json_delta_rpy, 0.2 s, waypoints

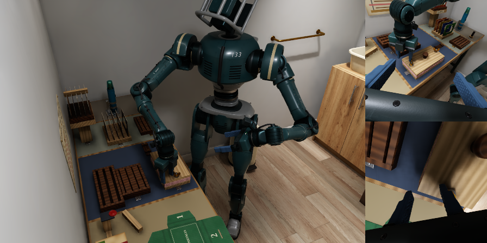R 520 -109 72, 0 0 -100, -98 18 0, 50. L 433 106 264, -4 -91 -42, -100 7 -5, 110. Base. Camera 1362 323 980, -77 -32 -55, -38 92 -1

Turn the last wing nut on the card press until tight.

{"right": {"position": {"x": -19.2, "y": -1.7, "z": -1.0}, "rotation": {"roll": -0.2, "pitch": 0.1, "yaw": -3.9}}, "left": {"position": {"x": -0.2, "y": 0.1, "z": 0.0}}, "base": {"forward": 0.0, "left": 0.1, "turn_left": 0.0}}
